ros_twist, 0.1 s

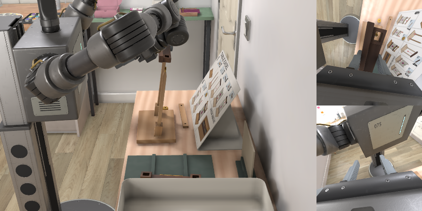R 293 -166 384, -83 21 -51, 25 97 -1, 60. L 451 60 344, -14 1 -99, 99 -6 -14, 43. Base. Camera 349 -1348 840, 4 88 -47, 100 -7 -3

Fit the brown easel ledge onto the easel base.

right_twist: {linear: {x: 0.000, y: 0.000, z: 0.000}, angular: {x: 0.00, y: 0.00, z: 0.00}}
right_gripper: {position: 0.060}
left_twist: {linear: {x: 0.004, y: -0.005, z: -0.044}, angular: {x: 0.02, y: 0.00, z: -0.09}}
left_gripper: {position: 0.033}
cmd_vel: {linear: {x: 0.000, y: 0.000}, angular: {z: 0.00}}
